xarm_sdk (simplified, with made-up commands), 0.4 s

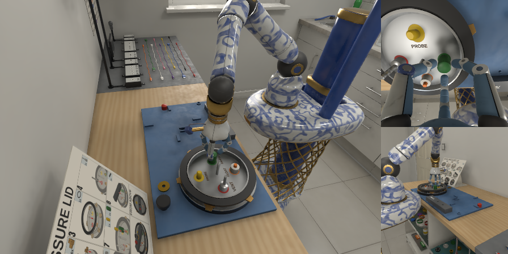R 456 219 87, 0 0 -100, -54 -84 0, 34, tips 0 -26 147, 22 12 147, -21 12 146. Base. Camera 675 701 639, -20 -74 -64, -97 25 3
arm.set_servo_cartesian([455.9, 219.2, 86.9, 179.9, 0.2, -32.8])
arm.set_gripper_position(206)
arm.move_thumb(0.0, -25.8, 146.7)
arm.move_index(21.7, 12.4, 146.5)
arm.move_middle(-21.5, 12.4, 146.1)
base.move(0.0, 0.0, 0.0)

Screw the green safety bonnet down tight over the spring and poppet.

arm.set_servo_cartesian([455.5, 220.1, 77.5, 180.0, 0.2, -33.2])
arm.set_gripper_position(207)
arm.move_thumb(0.0, -25.9, 146.6)
arm.move_index(21.5, 12.2, 146.3)
arm.move_middle(-21.5, 12.5, 146.1)
